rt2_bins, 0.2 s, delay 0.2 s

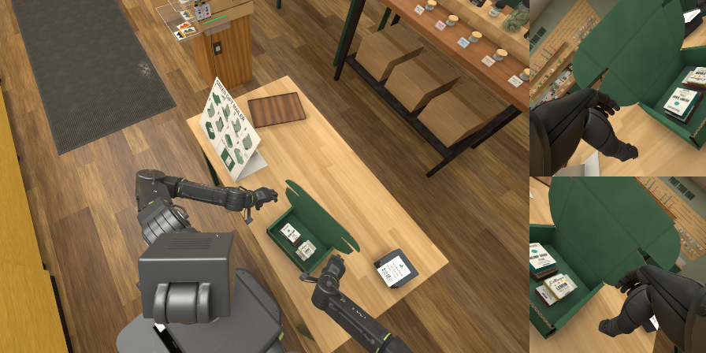R 401 -147 169, 11 2 -99, 98 19 11, 57, tips 13 4 104, 18 74 105, 3 74 105, -11 75 102, -23 76 91. L 403 186 184, 14 -4 -99, -95 28 -14, 64, tips 13 -1 104, 18 -77 105, 3 -77 105, -10 -78 102, -23 -78 90. Base. Camera 119 -78 1219, 31 31 -90, 72 -69 1

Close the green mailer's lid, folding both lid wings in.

0 128 128 128 128 128 128 72 128 128 128 128 128 128 128 128 128 128 128 128 128 128 128 128 128 128 128 128 128 52 128 128 128 128 128 128 128 128 128 128 128 128 128 128 128 128 128 128
